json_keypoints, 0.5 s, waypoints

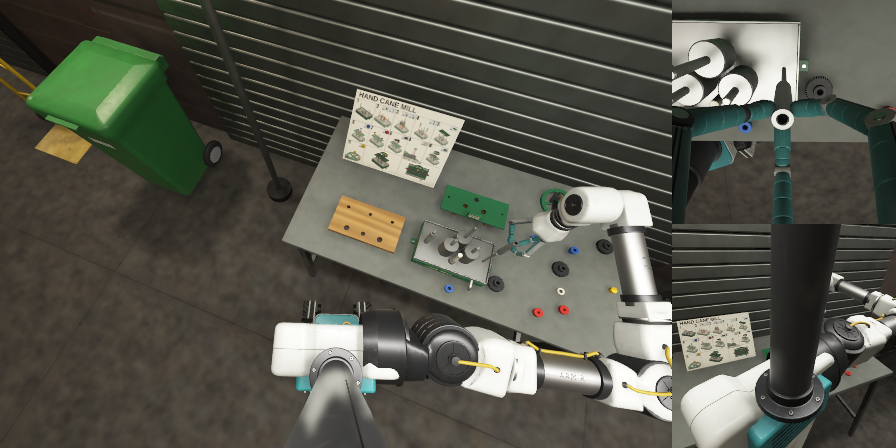R 317 -550 266, 0 0 -100, -76 -65 0, 13, tips 0 -15 199, 12 6 199, -10 4 199. Base. Camera 31 -11 1145, 36 2 -93, 3 -100 -1
{"arm": {"points": [317.4, -549.9, 386.0, 329.9, -539.1, 265.9, 304.8, -560.8, 266.0], "thumb": [0.0, -14.8, 199.1], "index": [11.6, 5.9, 198.9], "middle": [-10.4, 4.2, 199.1]}, "base": [0.0, 0.0, 0.000]}

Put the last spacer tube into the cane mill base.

{"arm": {"points": [317.0, -549.5, 372.4, 325.5, -543.9, 252.4, 310.4, -557.0, 252.4], "thumb": [0.0, 1.4, 193.6], "index": [-8.4, -7.1, 189.9], "middle": [9.6, -7.8, 190.1]}}
